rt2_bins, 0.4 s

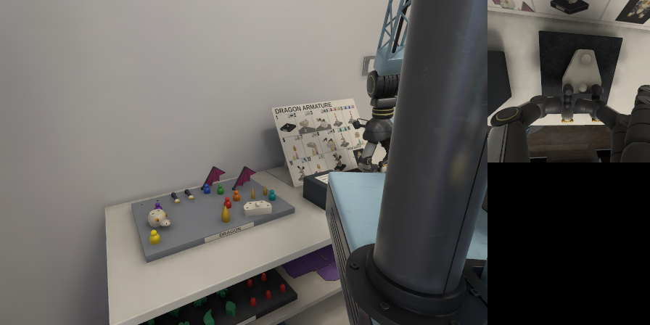R 665 2 72, 5 -7 -100, 62 -78 8, 20, tips 0 -23 158, 30 122 160, 0 21 160, -30 119 162. Camera -233 291 409, 93 17 -34, 17 -98 -4

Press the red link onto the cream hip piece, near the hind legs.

0 128 128 146 128 128 128 220 128 128 128 128 130 125 128 128 128 128 130 127
